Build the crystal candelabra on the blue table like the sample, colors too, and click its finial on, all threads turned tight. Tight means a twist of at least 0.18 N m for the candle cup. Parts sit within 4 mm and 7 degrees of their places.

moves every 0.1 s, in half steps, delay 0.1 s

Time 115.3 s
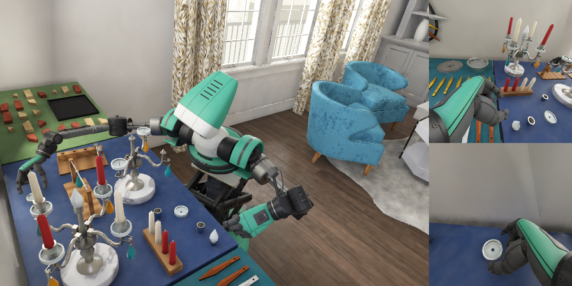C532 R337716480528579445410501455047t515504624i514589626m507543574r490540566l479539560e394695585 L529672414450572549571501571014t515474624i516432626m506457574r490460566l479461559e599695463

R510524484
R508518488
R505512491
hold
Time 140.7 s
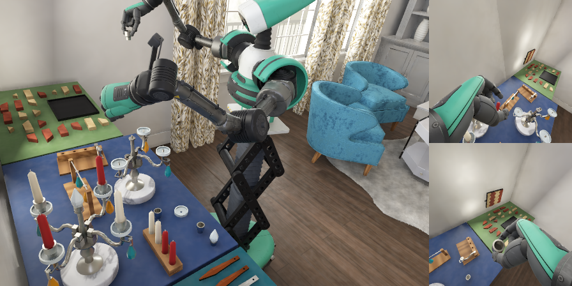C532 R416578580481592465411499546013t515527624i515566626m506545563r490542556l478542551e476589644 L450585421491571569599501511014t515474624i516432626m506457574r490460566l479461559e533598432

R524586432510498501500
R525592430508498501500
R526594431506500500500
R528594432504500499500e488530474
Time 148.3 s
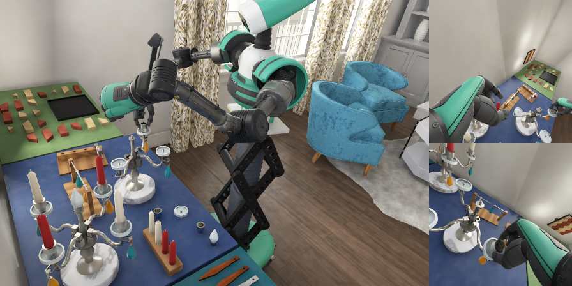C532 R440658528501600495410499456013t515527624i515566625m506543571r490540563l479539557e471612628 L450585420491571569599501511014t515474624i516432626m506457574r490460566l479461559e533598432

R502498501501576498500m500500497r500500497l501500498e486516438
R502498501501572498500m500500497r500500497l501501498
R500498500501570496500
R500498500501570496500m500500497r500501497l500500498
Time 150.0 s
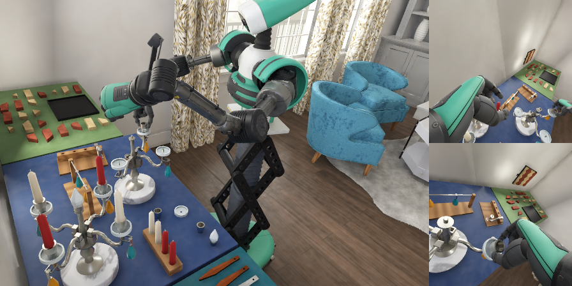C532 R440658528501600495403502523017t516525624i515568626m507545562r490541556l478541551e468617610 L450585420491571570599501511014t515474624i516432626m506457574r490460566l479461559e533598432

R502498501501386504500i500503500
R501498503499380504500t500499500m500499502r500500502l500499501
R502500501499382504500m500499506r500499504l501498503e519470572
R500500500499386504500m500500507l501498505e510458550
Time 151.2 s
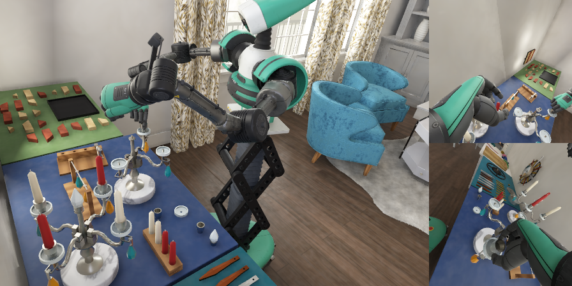C532 R440658529500600497534497406020t515522624i515571626m506544572r490540566l478539559e468606625 L450585421491572569599501511014t515474624i516432626m506457574r490460566l479461559e533598432

R503500499501380504500m500500502e478490382
R500500500500380506500
R500498500502380507500
R502498501502392505500
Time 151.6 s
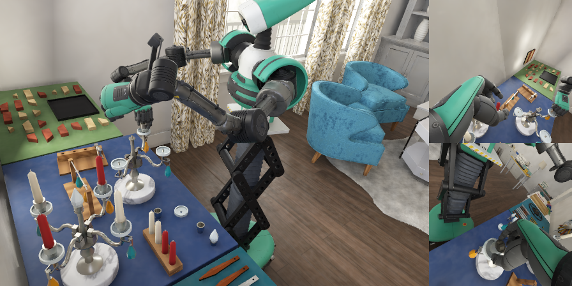C532 R440658528500600496592498460020t515522624i515572626m506543574r490540566l478539560e464605603 L450585420491571569599501511014t515474624i516432626m506457574r490460566l479461559e533599432

R500498500502418505500
R499500504502450505500
R499500504503478503500
hold
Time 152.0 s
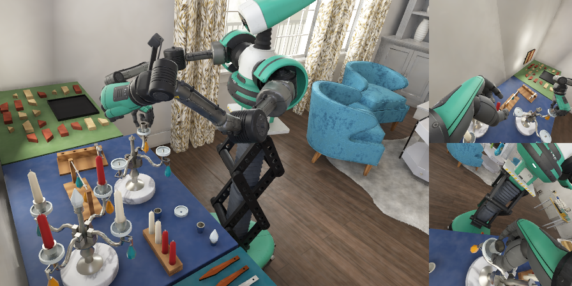C532 R440658528500600496599501517020t515522624i515572626m506543574r490540566l478539560e465602587 L451585420491571569599501511014t515474624i516432626m506457574r490460566l479461559e533598432

hold
hold
Rt500502500i500495499
R501500498500504500500t500505500i500493499
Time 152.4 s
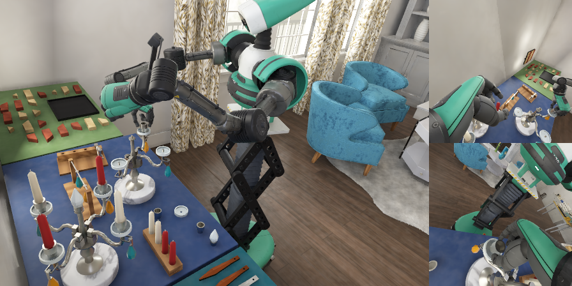C532 R440658529500600497598501520020t515522624i515571626m506543574r490540566l478539560e465602586 L450585421491571569599501511014t515474624i516432626m506457574r490460566l479461559e533598432

Rt500505500
R500500500500506500500t500505500i500501500e499494504
R500500500500506500500t500504499i501496499
R500500500500508500500t501511497i502488497m500500497r500501498l501501498
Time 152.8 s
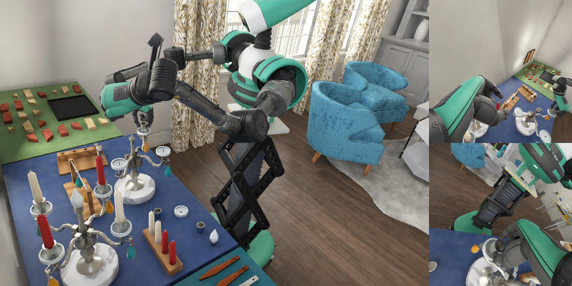C532 R440658528500600497599501517015t515526625i515568625m506544574r490540566l478539560e465602587 L450585421491571569599501511014t515474624i516432626m506457574r490460566l479461559e533598432

R500500500500514500500t502517495i503480494r500500497
R500498500500526500500t502518495i503480494m500500497r500500497l501500497
R500500500499550497500t502519495m500500497r500500497l501500497
R500500500499574497500t502519494i502481494m500500497r500500497
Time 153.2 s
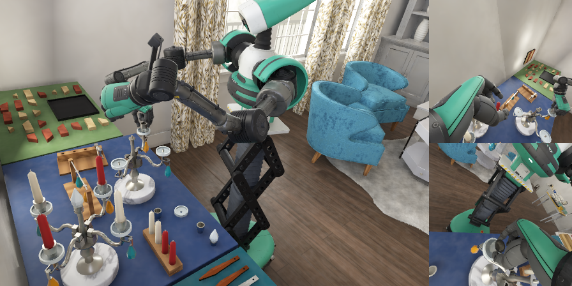C532 R440658528499600497600501503013t515527624i517566625m506544571r490540563l479540557e465602589 L451585420491571569599501511014t515474624i516432626m506457574r490460566l479461559e533598432

R499500502499592497500m500500497r500500497l500500498e497514592
R499500502499602496500m500500497r500500497l500500498
R499500502498606495500
R500500500498606495500t504519495m500500497r500501497l500501498e517506608
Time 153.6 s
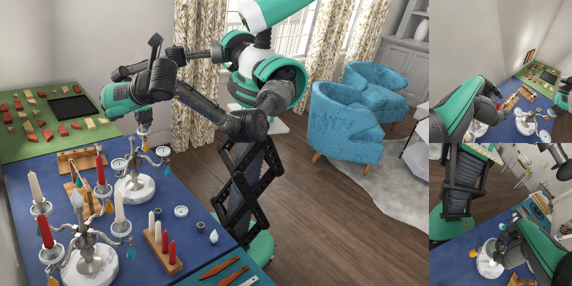C532 R440658528500600497582499443013t515527624i516566625m506544567r490540559l479540554e464605605 L450585421491571569599501511014t515474624i516432626m506457574r490460566l479461559e533598432

R500500500499606496500
R500498500499606496500m500500497l500501498
R500498500499602497500
R502500501499598497500m500501498r500501499l500501499
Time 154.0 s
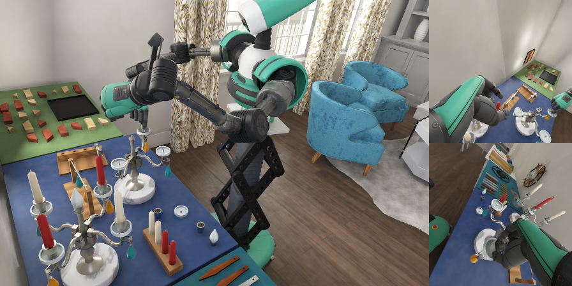C532 R440658528501600497524497403013t516527624i516566625m506544564r490541557l478541552e468605624 L450585420491571569599501511014t515474624i516432626m506457574r490460566l479461559e533598432

R502500501499594497500
R502500501497590497500
R500498500499590497500r499502499
R500500500499596496500
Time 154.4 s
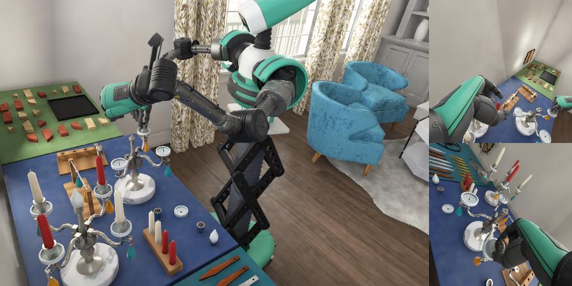C532 R440658528500600496461496408013t516527624i516566625m506545562r490542556l478542551e471602633 L450585421491571569599501511014t515474624i516432626m506457574r490460566l479461559e533598432

R500500500499602496500
R500500500499606496500
R498500499501608496500
R501500498502610494500e475518415
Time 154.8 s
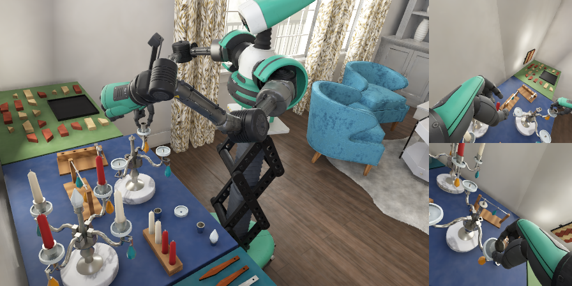C532 R440658528501600495411498454013t516527624i516566625m506545562r490543556l478542551e470605629 L450585421491571569599501511014t515474624i516432626m506457574r490460566l479461559e533598432

R501498498501606496500
R500500500501594496500
R500500500501578496500
R502500501503558497500
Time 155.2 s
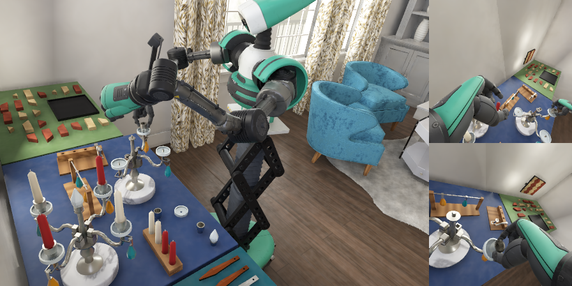C532 R440658528500600494402501519013t515527624i516566625m506545562r490543556l478542551e466609613 L450585420491571569599501511014t515474624i516432626m506457574r490460566l479461559e533598432

R502500501503538497500
hold
R500500500501506498500
hold
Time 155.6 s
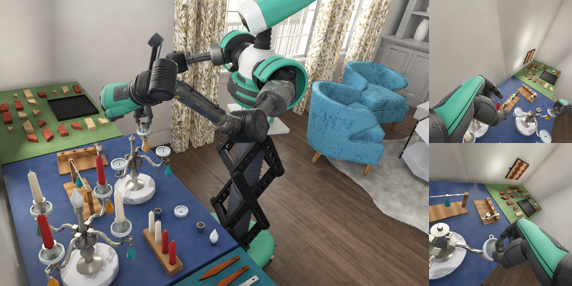C532 R440658528500600495409502541013t515527624i516566625m506545562r490543556l478542551e466612606 L450585420491571569599501511014t515474624i516432626m506457574r490460566l479461559e533598432

hold
R501500498502492501500t502513497i501488497
R501500498502482501500t500503499i500497499e497488514
R500498500499460502500t500499500i500501500
R500500500499436502500t500498500i501501500
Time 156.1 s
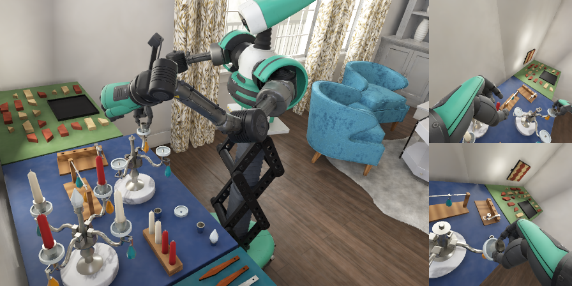C532 R440658528500600496407501536014t515527624i515567625m506545562r490543556l478542551e466611606 L450585421491571569599501511014t515474624i516432626m506457574r490460566l479461559e533598432

R500500500501410504500t500498500i501501500
R502500501501392504500t500498500i501501500e516474593
R502498501501382504500t500497500i500502500
R502498501499382504500m500500501
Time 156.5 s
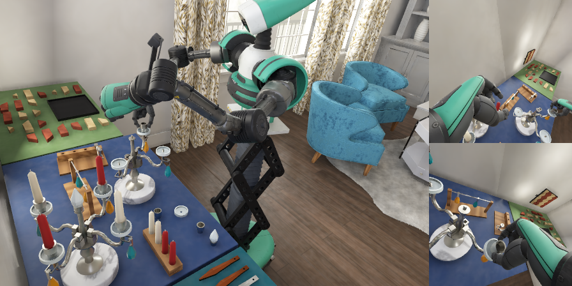C532 R440658528500600497402500481017t516524624i516569625m506545562r490543556l478542551e467607620 L450585420492571570599501511014t515474624i516432626m506457574r490460566l479461559e533598432

R502500501499390504500m500499504r500499502l500499501e519470562
R499500502499398504500i499501500m500498507r500498506l500500503
R499498502499404504500m500499507r500499504l500499504
R498498499497408503500t499500500m500500506r501497504l501497504
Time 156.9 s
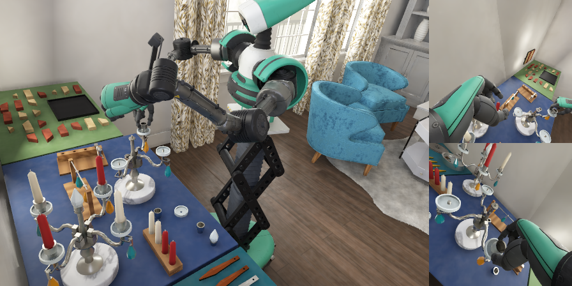C532 R441658528500600497442498418020t516522624i516570625m506543567r490542558l478541552e470601632 L451585421491571569599501511014t515474624i516432626m506457574r490460566l479461559e533598432

R498498499497412503500m500500502r500498504l501498505
R500500500499408502500m500500502
R502500501501402503500m500500502r500500502
R502498501501392504500r500500502l500500501e478516431
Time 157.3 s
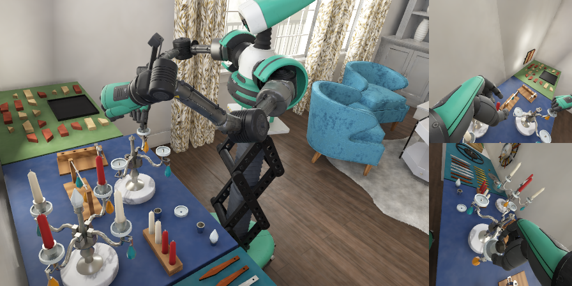C532 R440658528500600497501497400020t515522624i515571625m506543572r490539564l479539558e470602630 L451585421491571569599501511014t515474624i516432626m506457574r490460566l479461559e533598432

R500498500501386504500m500501502r500501502
R500498500501382504500
R503500499501380504500e480494383
R502500501501380504500e487478381
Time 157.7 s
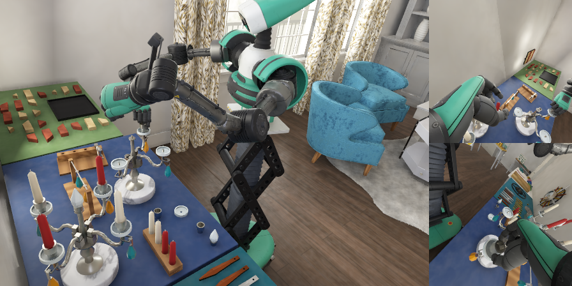C532 R440658528500600497570498428020t515522624i515571625m506544574r490540566l478539559e465605614 L450585421491572569599501511014t515474624i516432626m506457574r490460566l479461559e533598432

R499500502502380507500
R499498502502396505500
R499498502502422505500
R499498502503454503500e506484460
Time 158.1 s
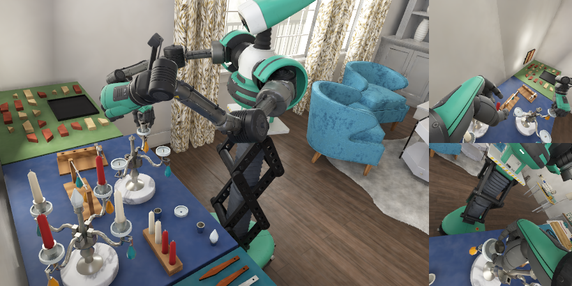C532 R440658528500600495600500499021t515522624i515571625m506544574r490540566l478539559e464602592 L450585420491571569599501511014t515474624i516432626m506457574r490460566l479461559e533598432

R499500504501478503500
hold
hold
hold
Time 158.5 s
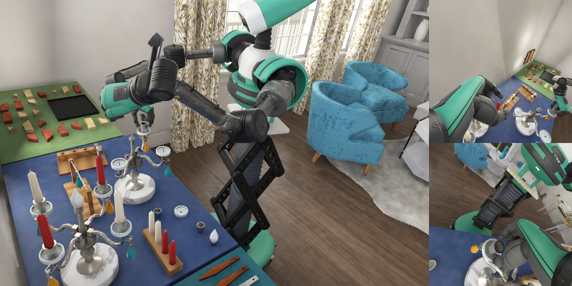C532 R440658528500600496598501520021t515522624i515571625m506544574r490540566l478539559e465600587 L451585420491571569599501511014t515474624i516432626m506457574r490460566l479461559e533598432

R501500498502502501500t500503500i499497500
R501500498502504501500t500505500i499495500
R498502499502506501500t500505500i500494500
R497502501500506500500t500500499i500494500
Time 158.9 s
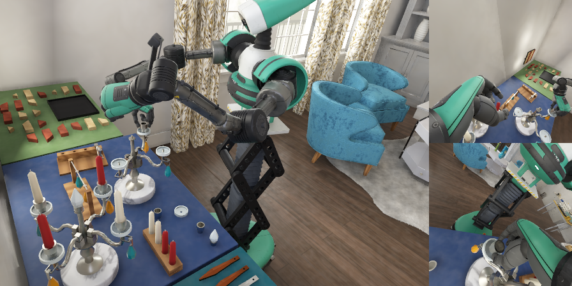C532 R440658528499600497598501519016t515525625i515568626m506544574r490540566l478539559e465600587 L450585420491571569599501511014t515474624i516432626m506457574r490460566l479461559e533598432

R500500500500506500500t500501499i500497499
R500500500500506500500t501509498i502491497m500500499r500500499l501500499
R500500500501514498500t502518496i503485495m500500497r500500497l501500497
R497500501501528498500t502522494i503481494
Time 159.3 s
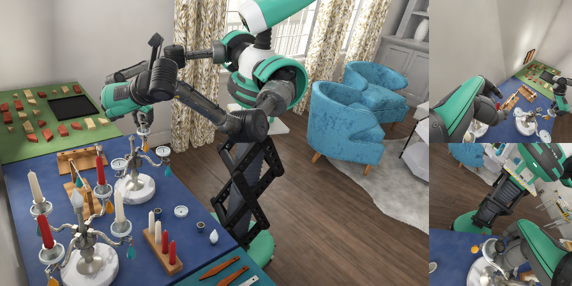C532 R440658528499600497599501514014t515525624i515565625m506544574r490540566l479539559e465600587 L451585421491571569599501511014t515474624i516432626m506457574r490460566l479461559e533598432

R499500502499550497500m500500497r500500497l501500497
R499500502499572497500t503520495m500500497r500500497
R499500502499592497500m500500497r500500497l501501498e497508594
R499500502499602496500m500500497r500500497l500500498
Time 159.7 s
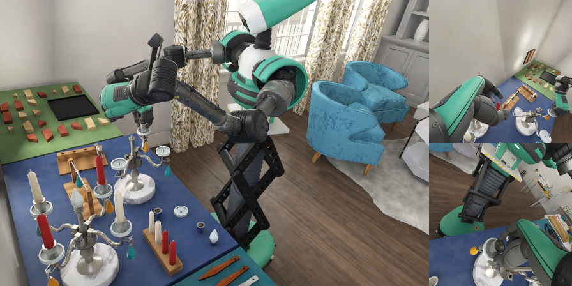C532 R440658528500600497597499476013t514527624i515565625m507544570r490540562l479539555e464602595 L450585420491571570599501511014t515474624i516432626m506457574r490460566l479461559e533598432

R500500500498606495500
R500500500498608495500t504519494m500500497r500501497l500500498
R500498500499608496500e523494603
R501500503499606496500m500500497l500501499
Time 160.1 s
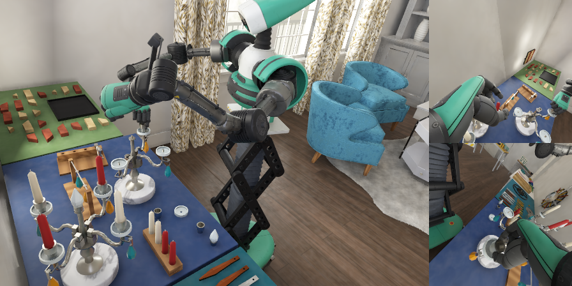C532 R440658528500600497556497417013t515527624i515566625m507544566r490540558l479539553e465604616 L450585421491571569599501511014t515474624i516432626m506457574r490460566l479461559e533598432

R502500501497600497500m500500497r500501498l500501499
R502500501497594497500e518470557
R502498501499588497500
R502500501499586496500m500501500r499502499l500501499e508480524
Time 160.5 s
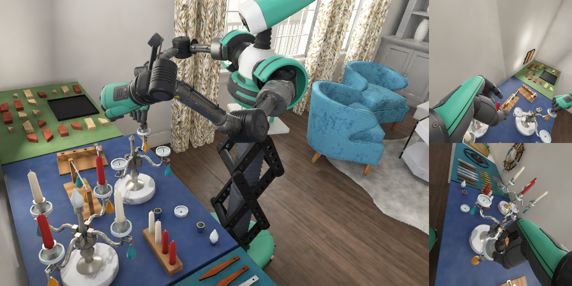C532 R440658528501600496492496400013t515527624i515566625m507544563r490542556l479540551e469600630 L450585421491571569599501511014t515474624i516432626m506457574r490460566l479461559e533598432

R502500501501588496500
R502500501501592496500
R500500500501596498500
R500500500501600498500
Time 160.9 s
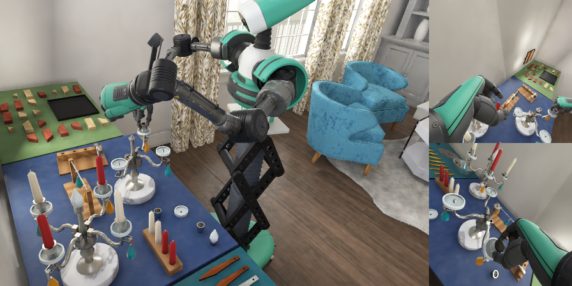C532 R440658528502600496437498423013t515527624i515566625m507545563r490543556l478541551e470598633 L450585420492571569599501511014t515474624i516432626m506457574r490460566l479461559e533598432

R498500499501606496500
R498500499501608496500
R498500499501608496500e477518409
R500500500501598496500
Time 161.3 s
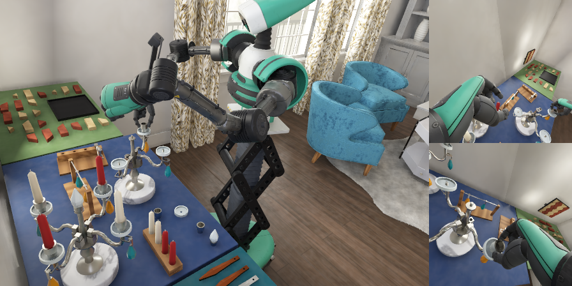C532 R440658528501600494401500483013t515527624i515566625m507545563r490543556l478541551e467602623 L451585421491572569599501511014t515474624i516432626m506457574r490460566l479461559e533598432

R501498498503584497500
R501500498503556497500
R501500498503530499500
R502500501503516499500
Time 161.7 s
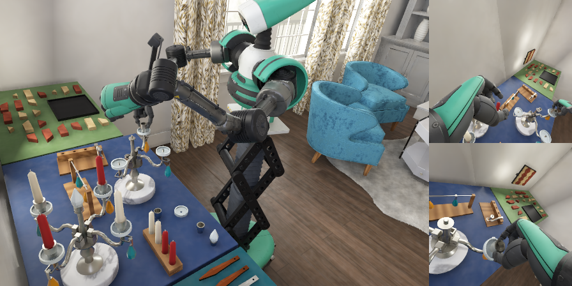C532 R440658528500600494405502532013t514527624i515566625m507545563r490543556l478541551e465606609 L450585420491571569599501511014t515474624i516432626m506457574r490460566l479461559e533598432

R502500501503512499500
R500500500503510499500
R500500500500510500500
hold
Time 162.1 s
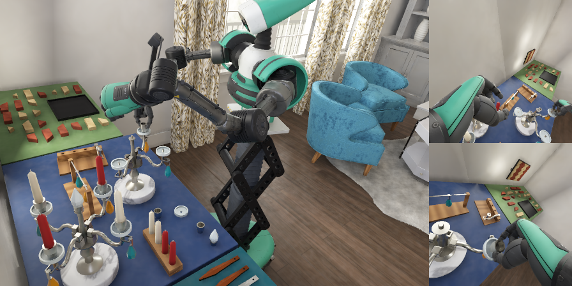C532 R440658528500600495408502540013t515527624i515566625m507545563r490543556l478541551e465606606 L450585421491571569599501511014t515474624i516432626m506457574r490460566l479461559e533598432

hold
R500500500502492501500t503515496i502484495
R500500500502480501500t501506499i501494499
R500498500499458502500t500499500i500501500e500484536
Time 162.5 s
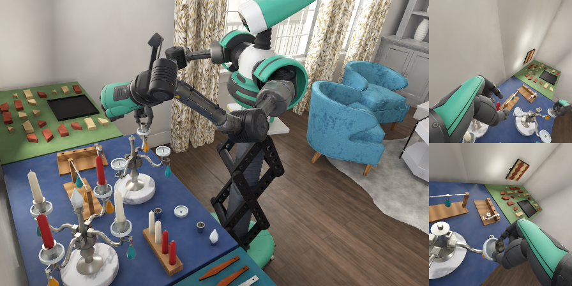C532 R440658528499600495408501538013t515527624i515566625m507545563r490543556l478541551e465607606 L450585421491571569599501511014t515474624i516432626m506457574r490460566l479461559e533598432

R500500500499438502500i500501500
R500500500501414503500t499498500i500501500
R500500500501398504500t499498500i500501500e517476591
R500498500499388504500t499497500i500502500
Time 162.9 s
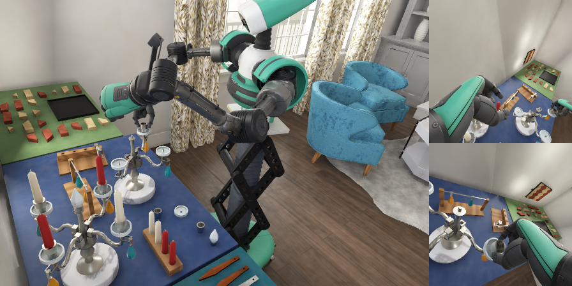C532 R440658528500600496400500492017t515525624i515569626m507545563r490543556l478541551e465604616 L450585420491571570599501511014t515474624i516432626m506457574r490460566l479461559e533598432

R500498500499388504500
R499500502499390504500m500499504r500498504l500499503e521478560
R500500500499394504500m500500506r500499504e510452533
R498498499499404504500m500500506r500498507l501498506e500444511
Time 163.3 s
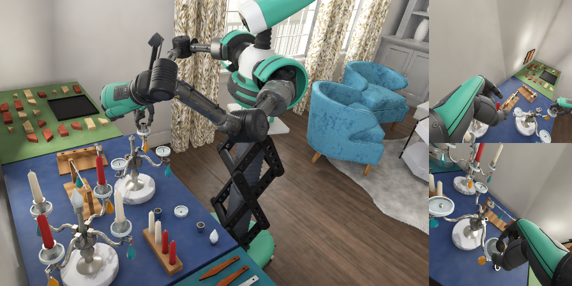C532 R440659528501600497433498425020t515522624i514571626m507544565r490542558l478541552e469599631 L451585421491571569599501511014t515474624i516432626m506457574r490460566l479461559e533598432

R496496499499414504500r500500504l501499503
R497498501499420504500m500500502r500501503
R500498500497418501500m500500502r500500502l500500502
R500498500499414502500r500500502l501499502
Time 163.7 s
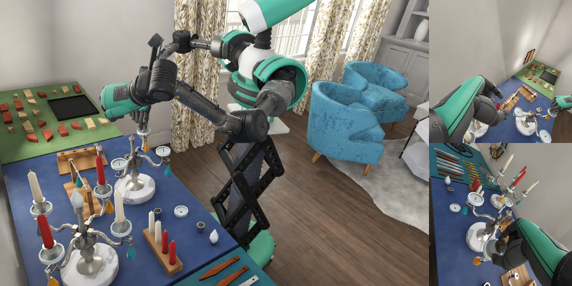C532 R440658528500600497487497401020t515522624i515571626m507544570r490542563l478539556e469593631 L450585420491571569599501511014t515474624i516432626m506457574r490460566l479461559e533598432

R500500500499408504500m499500502l501499502
R501500498501398504500m499500502r500499501l500500502e480522431
R503500499501390504500r500499501
R501498498501386504500m500500502
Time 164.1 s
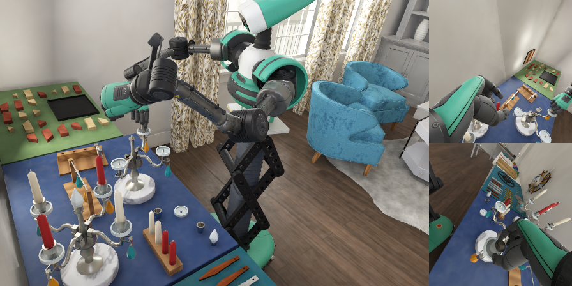C532 R440658528501600497550497413020t515522624i515571626m506544572r490541565l479539559e466599623 L450584421491572569599501511014t515474624i516432626m506457574r490460566l479461559e533598432

R500498500501386504500e487502387
R500500500500386506500r500500501
R502500501502386507500m500500501
R502500501502386507500e508482388
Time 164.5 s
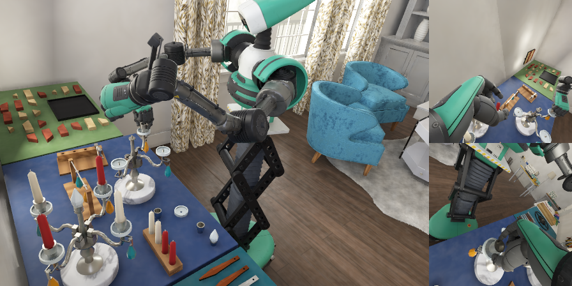C532 R440658528501600495596498473020t515522624i515571626m506544574r490540566l478539560e463600601 L450585420491571569599501511014t515474624i516432626m506457574r490460566l479461559e533598432

R500498500504398506500
R497498501504424506500
R499500502502452505500
hold
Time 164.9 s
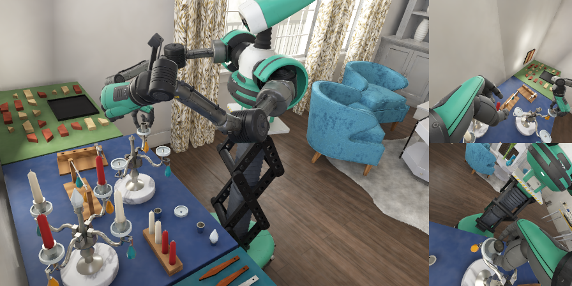C532 R440658528500600496594501534020t515522624i515571626m506544574r490540566l478539560e465598583 L451585420491571569599501511014t515474624i516432626m506457574r490460566l479461559e533598432

R499500504501492503500
hold
hold
R500498500500502500500t500502500i500496500
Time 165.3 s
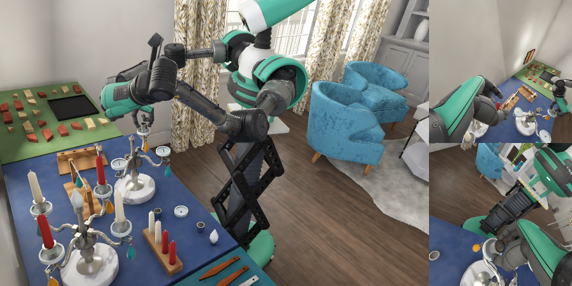C532 R440658528500600496592502540020t515522624i515571626m506544574r490540566l478539560e466597582 L450585421491571569599501511014t515474624i516432626m506457574r490460566l479461559e533598432

R498498499500504500500t500505500i500493500
R498498499500506500500i500493500
R499500502501506498500t500504500i500498499
R499500502500506500500t501504499i501493498r500500499
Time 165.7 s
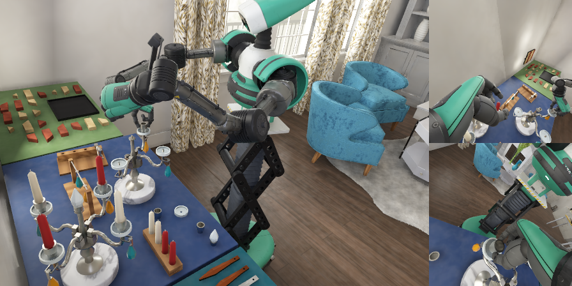C532 R440658528500600497593502538015t515525625i515567626m506544574r490540566l478539560e466597582 L451585420491571569599501511014t515474624i516432626m506457574r490460566l479461559e533598432

R500500500500506500500t501512497i502486496m500500497r500500497l501500498
R500500500500514500500t502519495i503479494
R500500500501528498500t502520494i503479493m500500497r500500497l501501497
R499500502499552497500t503520494m500500497r500500497e490504539
